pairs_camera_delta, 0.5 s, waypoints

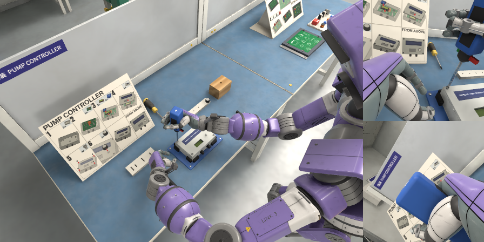R -65 13 968, -87 41 -26, -48 -71 51, 4, tips 16 32 122, 22 58 123, 5 44 120, -12 51 120. L -46 151 1009, 51 1 86, 71 56 -43, 13, tips 15 -27 124, 15 -67 125, 6 -43 75, -10 -40 66. Base. Camera 1006, -2 -60 -80

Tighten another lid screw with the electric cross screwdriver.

R: position x=+0 y=+5 z=+6 rotation rx=+0.0 ry=+0.4 rz=-0.3 grip=-4 thumb thumb_x=+1 thumb_y=+11 thumb_z=-3 index index_x=-1 index_y=-5 index_z=-2 middle middle_x=+0 middle_y=+0 middle_z=+0 ring ring_x=+1 ring_y=-2 ring_z=-1 | L: position x=+0 y=+0 z=+0 grip=+1 thumb thumb_x=+0 thumb_y=+1 thumb_z=+1 index index_x=+0 index_y=+0 index_z=+0 middle middle_x=+0 middle_y=+0 middle_z=+0 ring ring_x=+0 ring_y=+0 ring_z=+0 | base forward=+0 left=+0 turn_left=+0.0
